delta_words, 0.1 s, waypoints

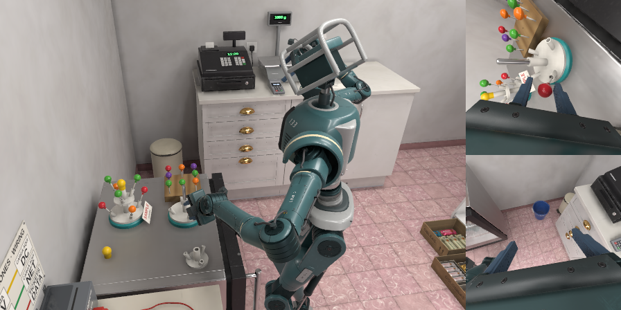R 253 594 1741, -63 75 22, 1 -27 96, 110. L -145 852 1002, -47 65 59, 40 76 -52, 42. Base. Camera 943, 0 53 85, 100 -1 0

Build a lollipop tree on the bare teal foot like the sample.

R right 0 L right 10 up 10 near 10 tipaway 0 B500500500
